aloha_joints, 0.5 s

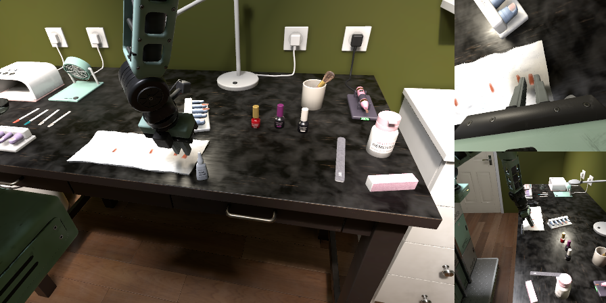R joints 23 57 25 123 -141 28 -49, 697 -130 32, 40 -3 -92, -7 -100 0, 17. Torso joints 853. Camera 184 -383 428, 78 21 -59, 22 -97 -6
[0.394, 0.997, 0.441, 2.154, -2.454, 0.495, -0.848, 0.15, 0.853]

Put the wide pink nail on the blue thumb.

[0.393, 1.042, 0.436, 2.120, -2.471, 0.504, -0.849, 0.15, 0.853]
